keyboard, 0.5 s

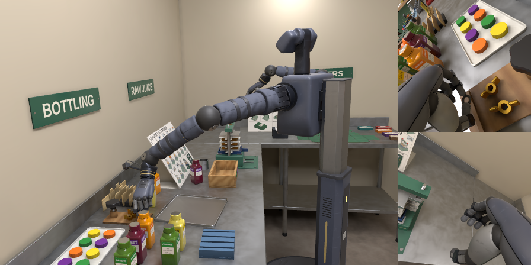R 341 247 2004, 0 100 0, -90 0 43, 52, tips 15 13 124, 21 80 125, 4 80 125, -13 81 122, -27 83 109. L -252 561 1134, 0 100 0, 18 0 98, 6, tips 18 -32 107, 18 -61 108, 7 -45 64, -10 -42 57, -22 -41 52. Base. Camera 1414, -1 21 98, 100 5 0

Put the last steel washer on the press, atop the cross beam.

L> d15 r103 w48 x6
